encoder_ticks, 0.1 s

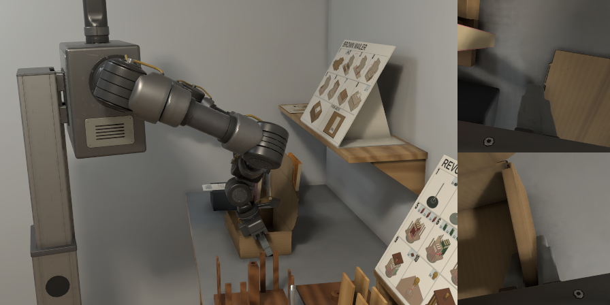R joints 65 9 -112 89 -62 -48 -2, 488 -95 20, 41 -7 -91, -17 -99 0, 9. L joints 67 28 -99 62 -62 -9 -66, 561 293 21, 1 0 -100, -18 -98 0, 0. Torso joints 851. Base. Camera -111 -1597 711, 30 93 -23, 95 -31 -3
2792,2153,770,3059,1339,1503,2023,9,2808,2362,920,2756,1337,1946,1292,0,851,0,0,2048

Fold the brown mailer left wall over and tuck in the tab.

2780,2149,749,3044,1379,1466,2006,0,2798,2357,920,2749,1345,1942,1298,0,850,0,0,2048
